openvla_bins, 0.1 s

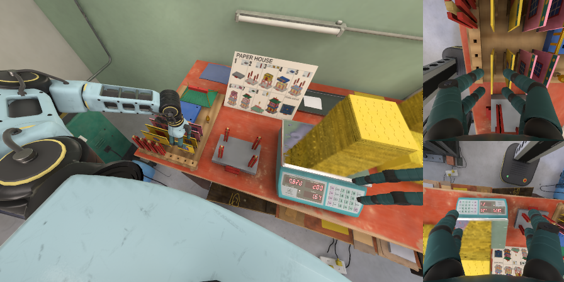R 361 108 267, 0 50 87, -98 -19 11, 112, tips 19 -66 131, 19 66 131, -19 66 131, -19 -66 131. L -130 -5 635, 0 50 86, 32 -82 47, 30, tips 19 23 131, 19 -23 131, -19 -23 131, -19 23 131. Base. Head 25 60. Camera 1481, 0 -50 -87

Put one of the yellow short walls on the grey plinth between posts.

128 128 128 128 128 128 255 128 128 128 128 128 128 128 128 128 128 128 128 128 129 130 128 128 128 65 128 126 128 128 130 128 128 130 128 128 126 128 128 128 128 128 128
